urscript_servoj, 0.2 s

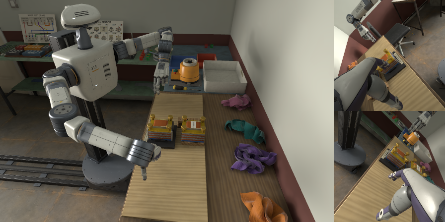R joints 92 34 -94 39 129 -100 -106, 628 -298 143, 0 1 -100, -41 91 1, 96, tips 15 -10 123, 24 103 125, 6 105 125, -10 40 66, -21 39 60. L joints 103 63 -90 126 107 -59 -10, 413 141 213, 0 0 -100, -31 95 0, 96, tips 15 11 123, 24 -104 125, 6 -105 125, -10 -41 66, -22 -39 59. Torso joints 614. Base. Camera 963 -698 807, -41 68 -61, 86 50 -2
servoj([1.5976, 0.5906, -1.6382, 0.6829, 2.2491, -1.7527, -1.8452]) # right
rq_move(0) # right
set_thumb([0.015, -0.010, 0.123]) # right
set_index([0.024, 0.103, 0.125]) # right
set_middle([0.006, 0.105, 0.125]) # right
set_ring([-0.010, 0.040, 0.066]) # right
set_little([-0.021, 0.039, 0.060]) # right
servoj([1.7992, 1.1081, -1.5767, 2.2068, 1.8713, -1.0351, -0.1686]) # left
rq_move(0) # left
set_thumb([0.015, 0.011, 0.123]) # left
set_index([0.024, -0.104, 0.125]) # left
set_middle([0.006, -0.105, 0.125]) # left
set_ring([-0.010, -0.041, 0.066]) # left
set_little([-0.022, -0.039, 0.059]) # left
set_torso([0.614])
set_base([0.000, 0.000, 0.0000])

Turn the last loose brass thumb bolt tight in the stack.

halt
